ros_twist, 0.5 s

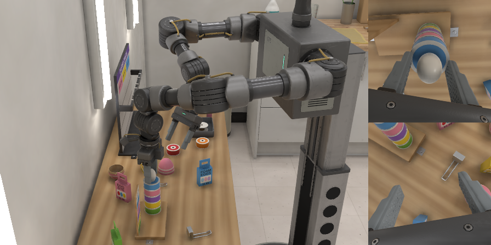R 489 -13 197, 49 28 -83, 50 -87 0, 77. L 608 137 166, 0 0 -100, -49 -87 0, 47. Camera 769 1470 1089, -18 -86 -47, -98 21 -1

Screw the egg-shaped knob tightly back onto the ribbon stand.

right_twist: {linear: {x: 0.000, y: 0.000, z: 0.000}, angular: {x: 0.00, y: 0.00, z: 0.00}}
right_gripper: {position: 0.077}
left_twist: {linear: {x: 0.000, y: 0.000, z: 0.001}, angular: {x: 0.00, y: 0.00, z: 1.05}}
left_gripper: {position: 0.047}
